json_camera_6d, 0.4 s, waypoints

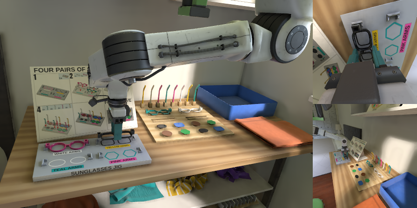R -157 116 883, -9 92 37, 34 38 -86, 43. Base. Camera 508, 9 -92 -37
{"arm": {"position": [-0.157, 0.116, 0.883], "rotation": [0.935, -0.051, 0.351, 0.343, 0.381, -0.858], "gripper": 0.043}, "base": [0.000, 0.000, 0.000]}

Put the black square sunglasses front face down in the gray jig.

{"arm": {"position": [-0.159, 0.125, 0.886], "rotation": [0.935, -0.051, 0.351, 0.343, 0.381, -0.858], "gripper": 0.038}, "base": [0.000, 0.000, 0.000]}
